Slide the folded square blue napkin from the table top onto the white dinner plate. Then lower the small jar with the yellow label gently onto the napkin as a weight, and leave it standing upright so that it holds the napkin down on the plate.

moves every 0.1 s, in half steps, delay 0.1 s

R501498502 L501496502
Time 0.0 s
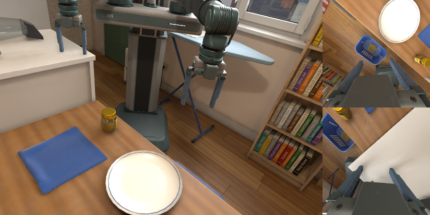C534 R424584458500600500400500497080e431521482 L546584383500600500400500497080e544521409

R508498486498500501500 L502496516
R517498464496500499494 L504496541
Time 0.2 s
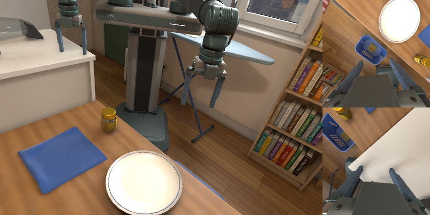C534 R424584458500600500400500497080e431521482 L546584383500600500400500497080e544521409

R528496437493500498500 L508496567500498500500
R538496418491500499496 L511496588
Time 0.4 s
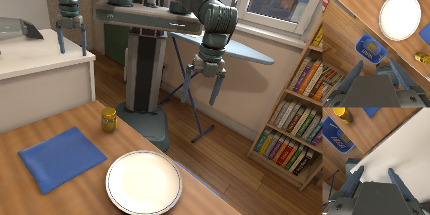C534 R426584453500600499400500497074e432521480 L546584388500600500400500497080e544521412

R544496405489500500500 L510496598500496500500
R545496403489500500497 L511496600
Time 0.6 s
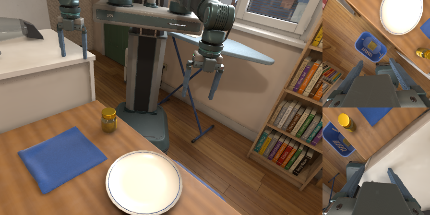C534 R430584443500600495400500497070e434521473 L547584398500600500400500496080e545521420

R545496401489500500500 L511496588
R545494403489500500496 L507496566500498500500
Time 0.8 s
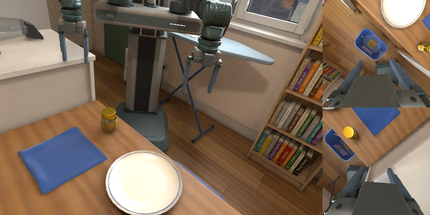C534 R435584433500600492400500497067e438521465 L548584408500600499400500494080e546521431

R545494403489500500500 L504498539
R543494403489500498497 L502498516
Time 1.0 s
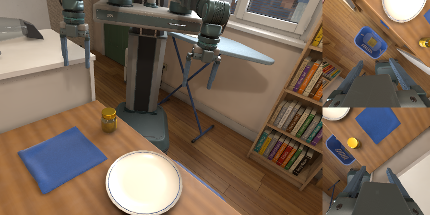C534 R439584422500599488400500497063e442521457 L549584414500600499400500494080e546521438

R543494403489498498500
R543492403489498500500
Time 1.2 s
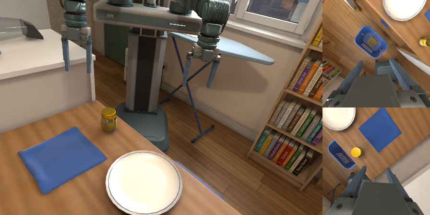C534 R444583412500599485400500497060e445521449 L549584415500600499400500494080e547521440

R545492403489500500500
R543492403487500500500
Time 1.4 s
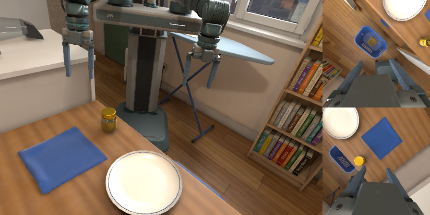C534 R448583402500598481400500496060e449521441 L549584414500600500400500494080e547521440

R543490403489500498500
R543490403489500498497
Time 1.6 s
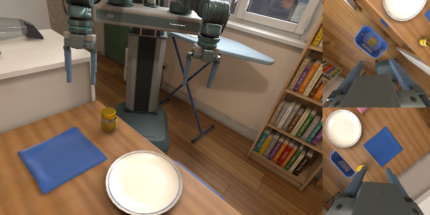C534 R453583391500597477400499497060e452521433 L549584414500600500400500494080e547521440

R545490403489500500500 L501496502
R543490403489500500497
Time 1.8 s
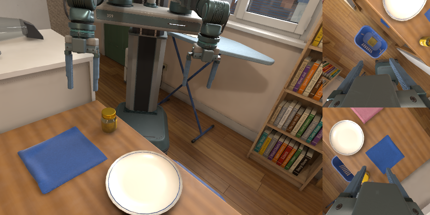C534 R457582381501596474400500497060e456521425 L549584414500600500400500494080e547521440

R537490416489500500500
R529490438491500499500
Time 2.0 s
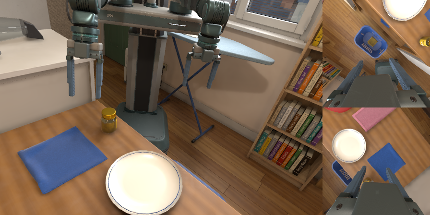C534 R462582371501595470400500497059e460521417 L549584414500600500400500494080e547521440

R517492466 L499496503
hold
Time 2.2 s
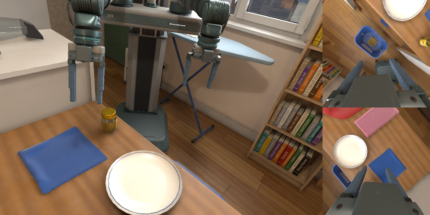C534 R464581365501595468400500497057e462521412 L549584414500600500400500494080e547521440

hold
R499496503
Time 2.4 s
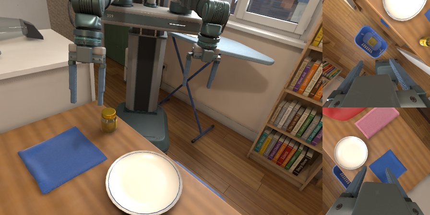C534 R465581364501595468400500497057e463521410 L549584414500600500400500494080e547521440

hold
hold
hold
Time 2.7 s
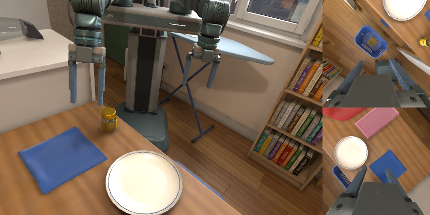C534 R465581364501595468400500497057e463521410 L549584414500600500400500494080e547521440

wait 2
R501502502e502506499 L501502502e499506498
R501512502e502518499 L501514502e499518498
R501526502e500530500 L501526502e499530496
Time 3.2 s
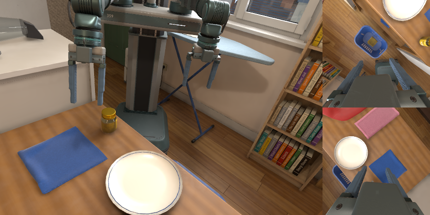C534 R465581364501595468400500497057e463522410 L549585414500600500400500494080e547522440

R501536502e499538498 L501538502e499538496
R501546502e501544496 L499546503e499544496
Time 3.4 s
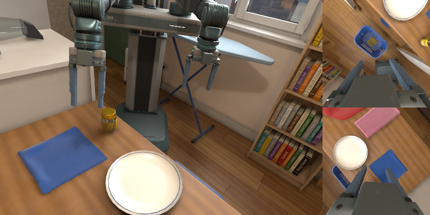C534 R465584364501595467400500497057e463524410 L549587414500600500400500494080e547524440

R499554503e501548491 L499556503e499548496
R498556501e500546489 L499558503e499546496
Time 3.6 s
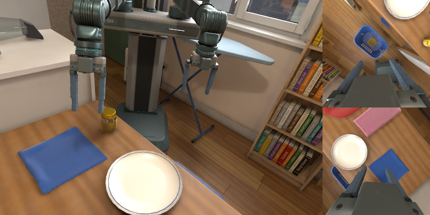C534 R465588364501595467400500497057e463529410 L549591414500600500400500494080e547529440

R498554501e500546494 L501556502e499546496
R501554502e501546496 L500556500e499546496
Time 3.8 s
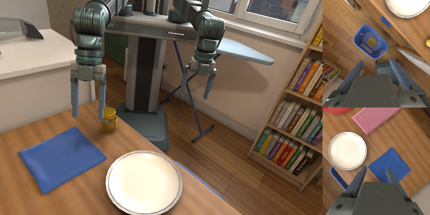C534 R465594364501595469400500497057e463534409 L549597415500600500400500494080e547534440

R501552502e501546497 L500556500e499546496
R501552502e502546499 L501554502e499546496
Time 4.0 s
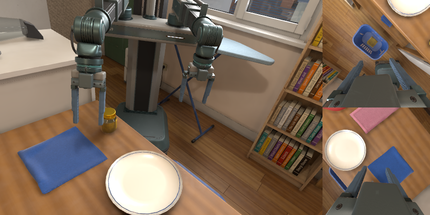C534 R464599364501595469400500497057e463539409 L549602414500600500400500494080e547539440

R501554502e501546497 L501558502e499546498
R499554503e499546498 L501556502e499546498
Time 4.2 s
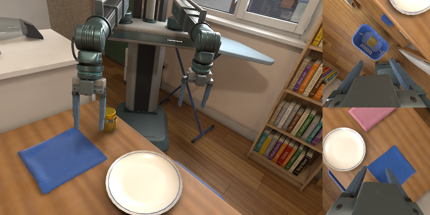C534 R465604364501595469400500497057e463544409 L549607414500600500400500494080e547544440

R499554503e499546498 L499558503e499546498
R499552503e499546498 L499556503e499546498
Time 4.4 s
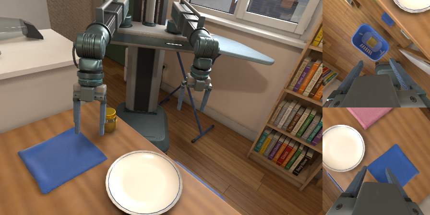C534 R465609364501595469400500497057e463549409 L549612414500600500400500494080e547549440

R501552502e501546497 L499554503e499546496
R501552502e501546497 L500556500e499546496
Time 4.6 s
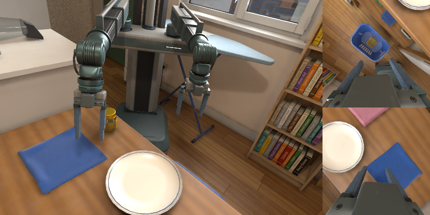C534 R464614364501595469400500497057e463554409 L549617415500600500400500494080e547554440

R500552500e501546497 L500554500e499546496
R500552500e501546497 L501554502e499546496
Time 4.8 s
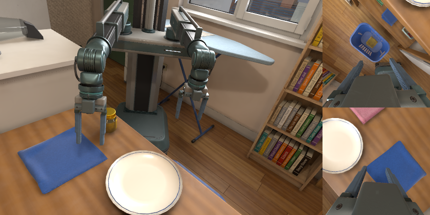C534 R465619364501595469400500497057e463559409 L549622415500600500400500494080e547559440

R501548502e500546500 L501552502e499546498
R501540502e500546506 L501542502e499546498
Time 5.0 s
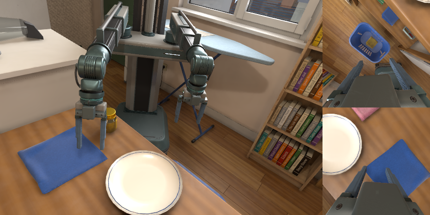C534 R465624364501595469400500497057e463564409 L549627414500600500400500494080e547564440

R499526503e499532504 L501528502e499532496
R499510503e500516500 L499512503e499516498
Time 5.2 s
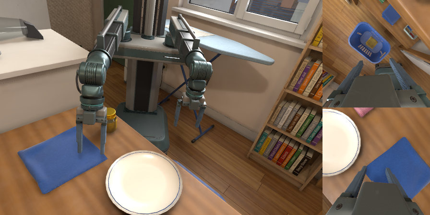C534 R465629364501595468400500497057e463569410 L549632414500600500400500494080e547569440

hold
hold
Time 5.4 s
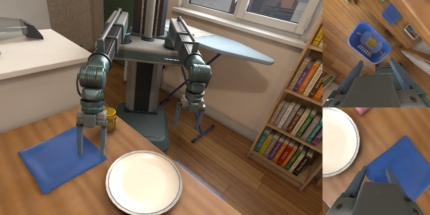C534 R465631364501595467400500497057e463571410 L549634415500600500400500494080e547571440

hold
R500496500
hold
R494496507
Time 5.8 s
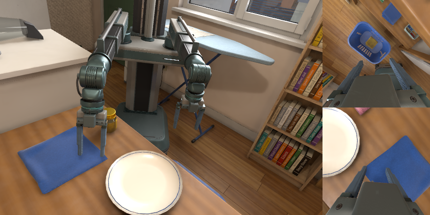C534 R465631364501595467400500497057e463571410 L549634415500600500400500494080e547571440

R487496511
R487496511
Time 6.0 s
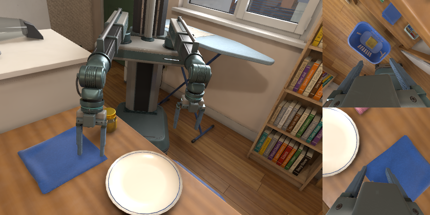C534 R464631364501595467400500497057e463571411 L549634415500600500400500494080e546571440

R494496507
hold
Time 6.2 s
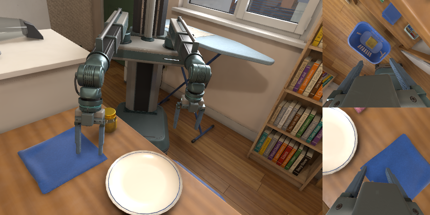C534 R463631366501595467400500497057e462571412 L549634415500600500400500494080e546571440

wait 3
R498502501e499506498 L501502502e499506496
R499514503e499518498 L501516502e499518496
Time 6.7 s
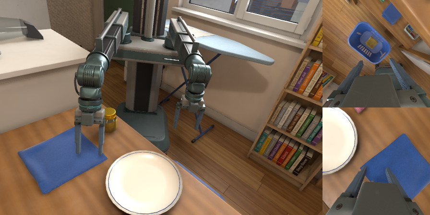C534 R463631366501595467400500497057e461571412 L549634415500600500400500494080e547571440

R501526502e500530500 L500528500e499530496
R501526502e502530499 L500528500e499530496
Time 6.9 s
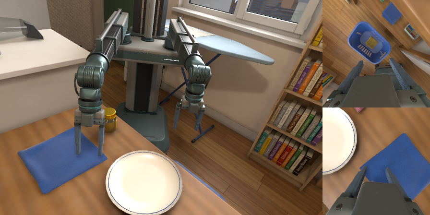C534 R462632366501595467400500497057e461573412 L549635415500600500400500494080e547573440

R500514500e501518497 Le499518496
hold
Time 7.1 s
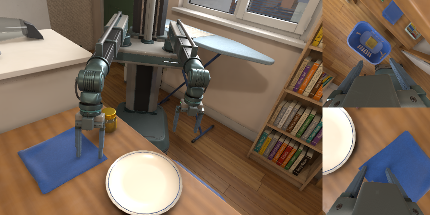C534 R463635366501595467400500497057e461576412 L549638414500600500400500494080e547576440

hold
R502500499500500500460
